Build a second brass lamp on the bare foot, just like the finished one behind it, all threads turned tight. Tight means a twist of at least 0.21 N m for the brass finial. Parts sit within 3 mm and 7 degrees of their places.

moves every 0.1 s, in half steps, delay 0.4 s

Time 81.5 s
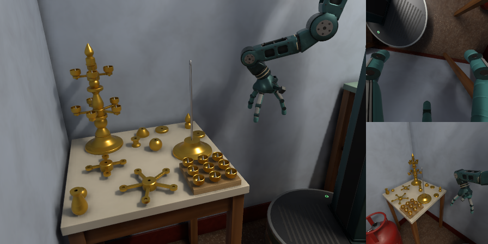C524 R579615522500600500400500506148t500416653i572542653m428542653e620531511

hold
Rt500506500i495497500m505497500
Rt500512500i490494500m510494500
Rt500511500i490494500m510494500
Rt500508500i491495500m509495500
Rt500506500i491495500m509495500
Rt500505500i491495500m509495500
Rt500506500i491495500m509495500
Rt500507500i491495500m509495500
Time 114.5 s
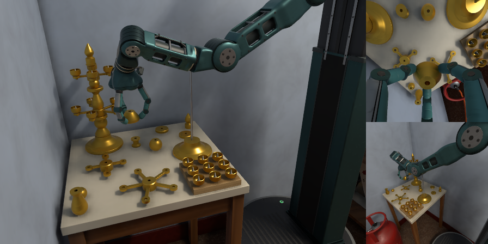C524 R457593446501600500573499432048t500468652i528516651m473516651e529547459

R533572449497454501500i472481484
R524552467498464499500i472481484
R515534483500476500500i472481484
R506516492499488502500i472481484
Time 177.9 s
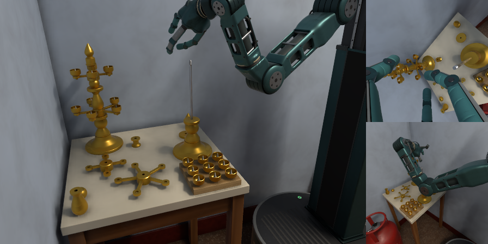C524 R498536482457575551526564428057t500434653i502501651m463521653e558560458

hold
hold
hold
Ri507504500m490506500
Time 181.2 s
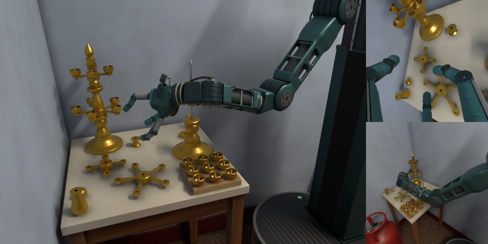C524 R464596447435572524572569490077t500434653i519511653m454527653e571578465

R497540492479492496500
R500518496489496499500
hold
hold
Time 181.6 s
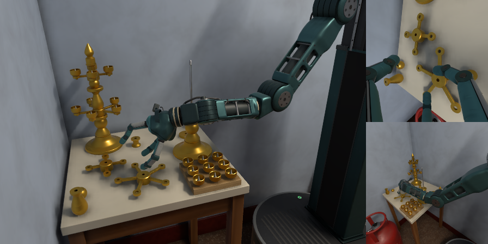C524 R462616439438579496578561487077t500435653i519511653m454527653e571579470

hold
R499512502501500498500
R501524503
R501532503
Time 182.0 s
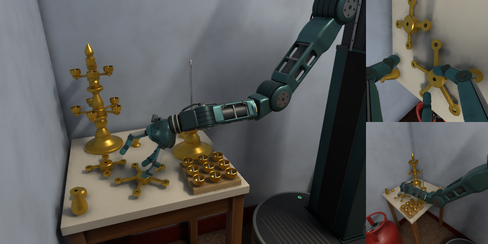C524 R462620438439579489579559485077t500435653i519511653m454527653e571580471

R500530500
R500524500
R500516500
hold
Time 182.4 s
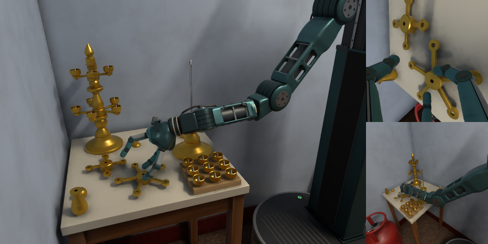C524 R462624439440579489580559486077t500434653i519511653m454527653e570579470

hold
hold
Ri493496501m510495500
hold
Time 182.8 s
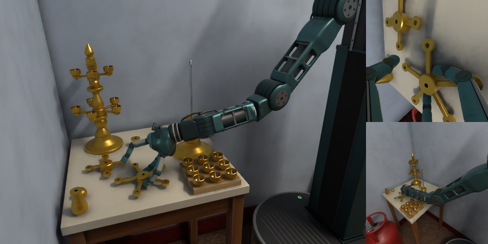C524 R462628439440579489580559486077t500434653i519511653m454527653e569578470

Ri493496501m509495500
R500500500i491495498m511494499
Ri490494498m513493498
Ri489494496m515492497
Rm515491497
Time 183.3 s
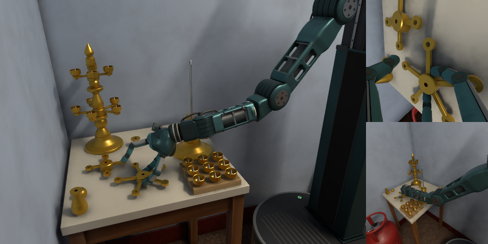C524 R462628439440579489580559486069t500434653i514508655m460523653e569578470

hold
hold
R500492500
R500486500
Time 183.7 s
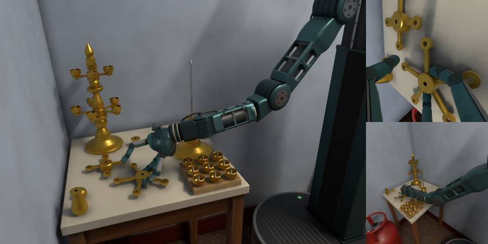C524 R462628439440579489580559486066t500434653i512507656m461522653e569578470

R500480500
R500480500
R502486501
hold
hold
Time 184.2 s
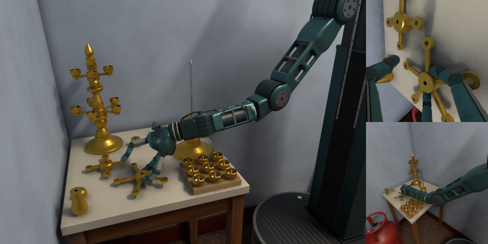C524 R462626439440579489580559486066t500434653i512507656m462522653e570579470

hold
hold
R500496500
R498494499
hold
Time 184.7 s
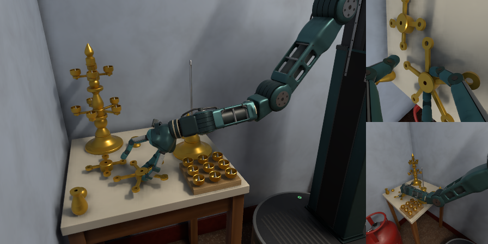C524 R462625439440579489580559486066t500434653i512507656m462522653e570579470

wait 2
R501478507500508500500
R502454514500520500500
R502420521501532503500
R509400527504538502500
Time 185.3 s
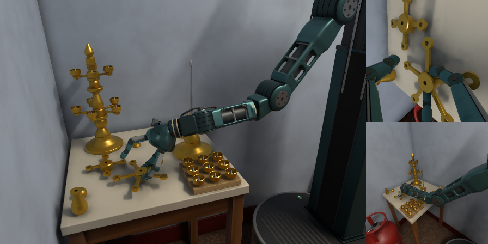C524 R462624439440579489580559486066t500435653i512507656m462522653e570579470

R513384531504540502500
R518382536502540501500
R522380536502536501500
R527382539502534501500
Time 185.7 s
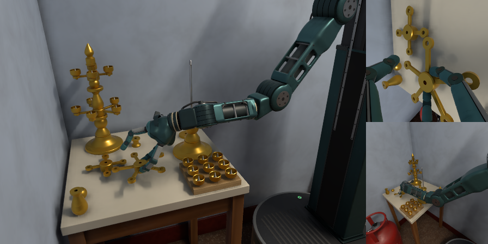C524 R462613442438578500576560474066t500435653i513507656m462522653e570578468

R531382541504532502500
R533384541504530502500
R536388543504530502500
R540390545502530501500
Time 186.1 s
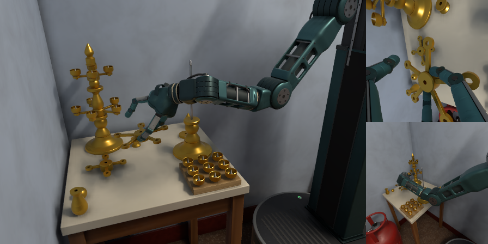C524 R466589450440578517566561455066t500435653i513507656m462522653e567573463

R545392548501530503500
R550394552501530503500
R556402558502530501500
R560412562502532501500
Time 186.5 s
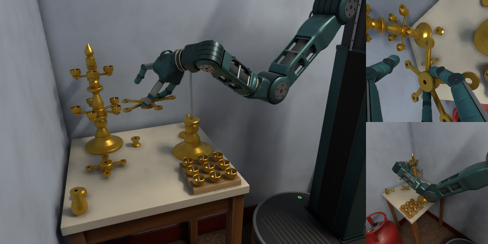C524 R473566459444577531554562444066t500435653i513507656m462522653e563567460

R571426568503534504500
R578442571503536504500
R579468565502534501500
R573490555502530501500
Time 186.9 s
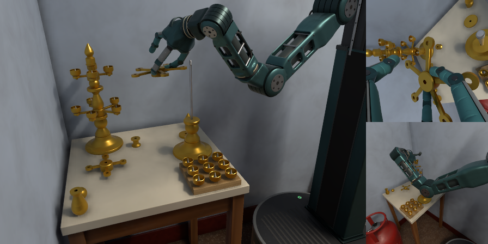C524 R486544472452576543539563433066t500435653i513507656m463522653e559560457

R557506538502522501500
R538512522502514501500
R519508507
hold
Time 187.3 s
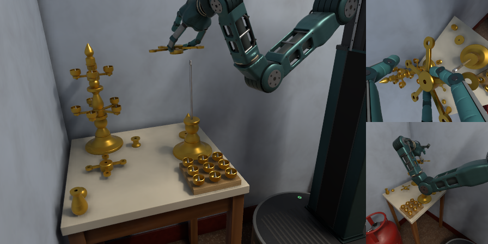C524 R500536484460575553523564426066t500435653i513507656m463522653e558560458

R500498500501502498500
hold
hold
R502502483503498504500
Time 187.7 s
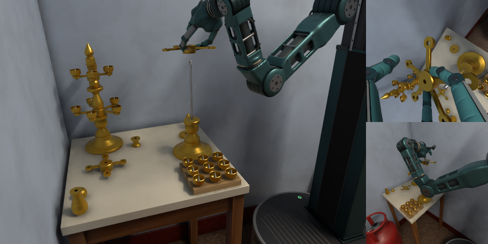C524 R507538488464574556516564425066t500435653i513507656m463521653e560563459

R505504464506496505500
R505508455509496505500
R503512459507496504500
R503516477
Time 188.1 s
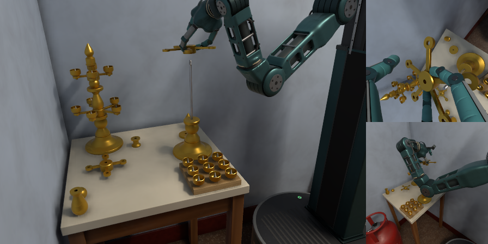C524 R507538488465574557516565425066t500434653i513507656m463521653e560563458

R502516492
R500514500
R500512500
hold
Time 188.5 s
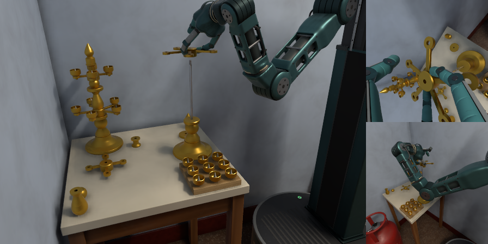C524 R507540479461570560516569429066t500435653i513507656m463521653e565566455

hold
hold
R502522501
R502548501
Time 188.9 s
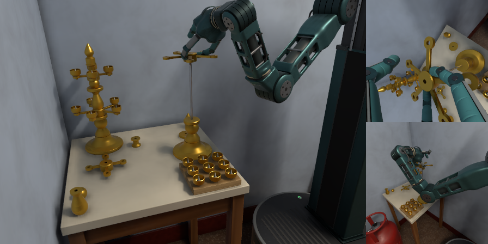C524 R507543479461570560516569429066t500435653i513507656m463521653e566567456

R500578500
R500594500
R500606500
R500606500
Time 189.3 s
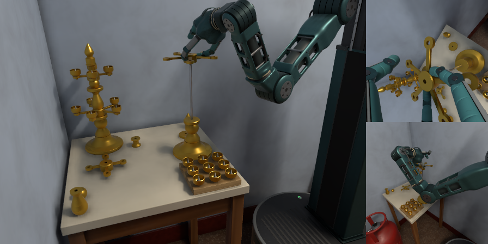C524 R507548479461571559517569429065t500435653i512507656m463521653e568570457

R502606501
R502604501
R500596500500500500500
R500580500
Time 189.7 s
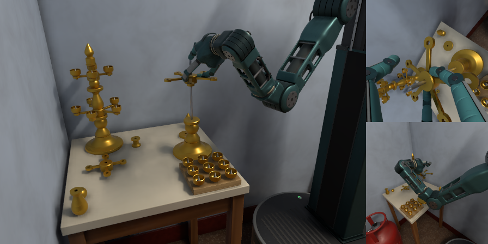C524 R507566479461570560516569429065t500435653i513507656m463521653e576580463

R500556500
R500534500
R502514501
R502504501
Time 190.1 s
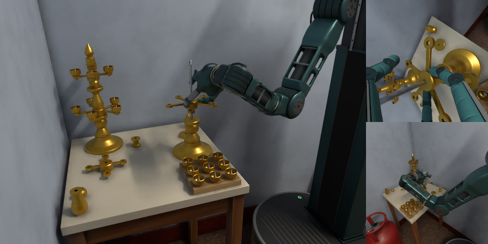C524 R507587479461570560516569430065t500435653i513507656m463521653e582586467

hold
hold
Ri506504501m487507500
Ri508505500m485509500
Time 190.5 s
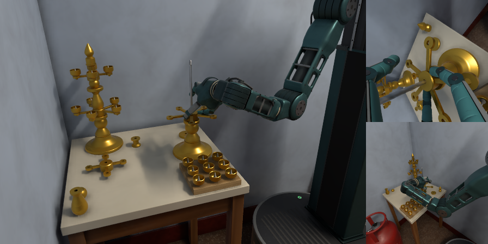C524 R507594479461570560516569430065t500435653i512507656m463521653e584587468

Rm484509500
R498502499i504502499m494503499
Ri500500498m502499499
Ri499499498m505497500
Ri499499497m504498500
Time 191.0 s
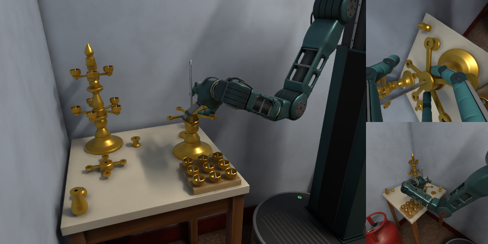C524 R507594479461570560516569429080t500435653i519511656m450529654e584587468

R502500501
Ri500500498
Ri501501500
Ri502501502
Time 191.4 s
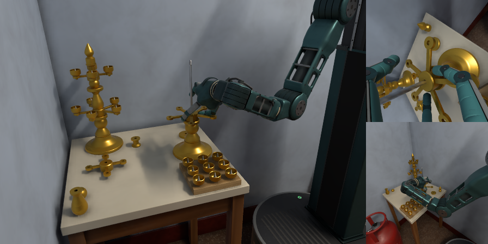C524 R507594479461570560516569429078t500435653i518510653m452528653e583587468

Ri503501503
Ri501501503
hold
Ri499499501
Ri499499499
Ri499500498
Ri500500498
hold
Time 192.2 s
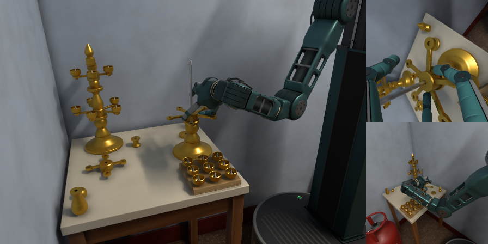C524 R507594479461570560516569429077t500435653i518510654m453527653e584587468

hold
R500486500
R501470498i502501499
R505466489
R514472482i501500500
R520478479
R525480481503500499500
R544480498504500497500
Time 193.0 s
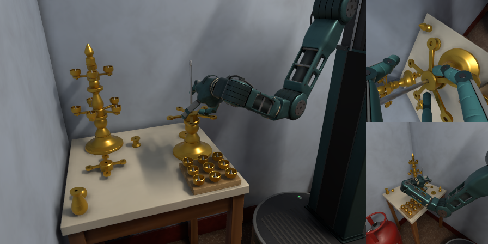C524 R508590479461570559516569429078t500435653i519511652m453527653e583586467

R563482517505502494500
R582482537505508494500
R590480548506512492500
R587480549505512494500
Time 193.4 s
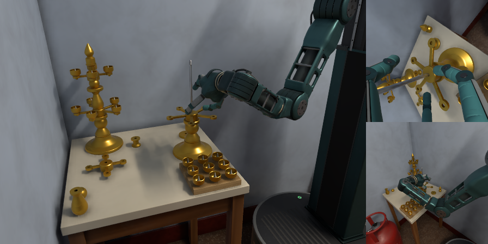C524 R512586475461570560517570430079t500435653i519511653m453527653e585587465

R573484542503510495500
R553490532502508496500
R535494520502506496500
R518498509
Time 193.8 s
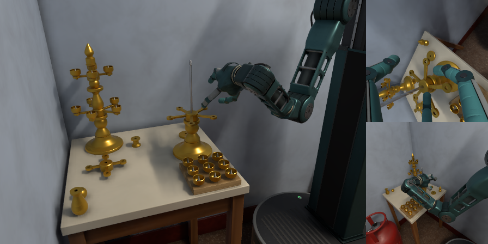C524 R531581484468569565516571432078t500435653i519511653m453527653e593592470

R505498503
hold
hold
B500500503
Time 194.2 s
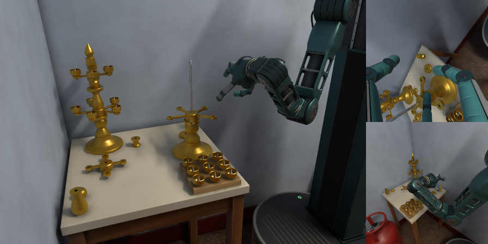C524 R539579489472569566515571432078t500435653i519511653m453527653e596594473

B500500511
B500500523
B500500536
R501500498 B500500548
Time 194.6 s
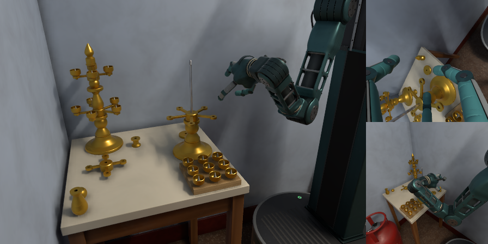C524 R540579489472569567515572432078t500435653i519511653m453527653e596594472

B500500558
R501500498 B500500565
B500500572
B500500578
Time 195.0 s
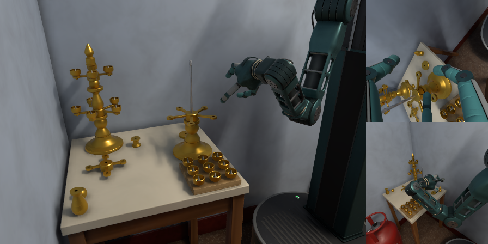C524 R542579477465569563523572434078t500435653i519511653m453527653e599594468

B500500581
B500500581
B500500581
R500500500 B500500578
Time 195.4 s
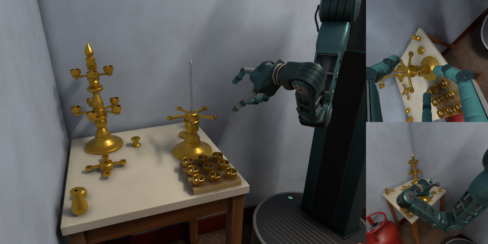C524 R548579460454569556534572439078t500435653i519511653m453527653e606594461

B500500573
B500500566
B500500558
B500500548
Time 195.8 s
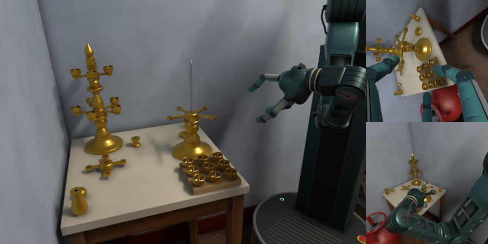C524 R559579439443569544547572449078t500435653i519511653m453527653e616594454

B500500537
R498500501 B500500525
B500500512
R497500503 B505500503
